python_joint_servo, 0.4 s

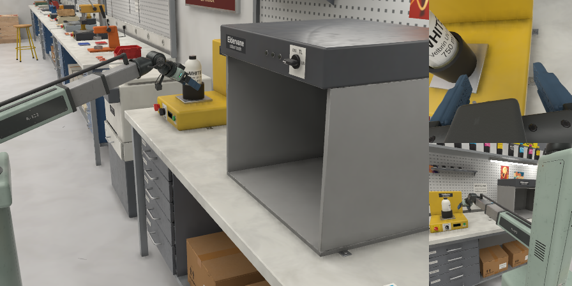R joints -16 104 128 128 4 -49 1, 924 259 204, 77 27 -58, 28 -96 -8, 90. Camera 219 -1787 662, 35 88 -32, 93 -37 -1
arm.servo_j([-0.276, 1.810, 0.128, 0.128, 0.073, -0.856, 0.010])
arm.gripper.move(0.090)

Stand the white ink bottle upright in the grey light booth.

arm.servo_j([-0.365, 1.831, 0.140, 0.140, 0.128, -0.806, -0.129])
arm.gripper.move(0.093)
